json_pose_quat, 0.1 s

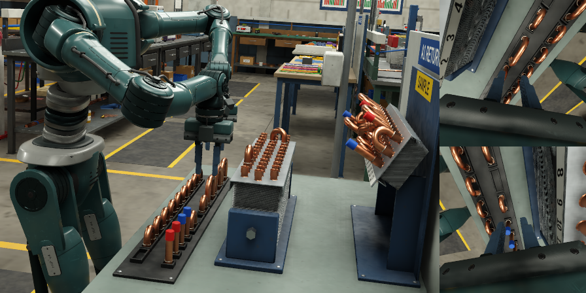R 368 -88 157, 1 0 -100, 100 0 1, 29. L 338 184 158, 1 0 -100, -95 -32 -1, 29. Base. Camera 626 -1542 536, -15 97 -21, 98 17 6
{"right": {"position": [0.368, -0.088, 0.157], "rotation": [0.002, 0.707, 0.707, 0.003], "gripper": 0.029}, "left": {"position": [0.338, 0.184, 0.158], "rotation": [0.003, -0.811, 0.585, -0.001], "gripper": 0.029}, "base": [0.000, 0.000, 0.000]}

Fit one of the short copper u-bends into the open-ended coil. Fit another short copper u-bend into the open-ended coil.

{"right": {"position": [0.352, -0.083, 0.122], "rotation": [0.001, 0.707, 0.707, 0.003]}, "left": {"position": [0.306, 0.191, 0.127], "rotation": [-0.001, -0.760, 0.650, 0.002]}}
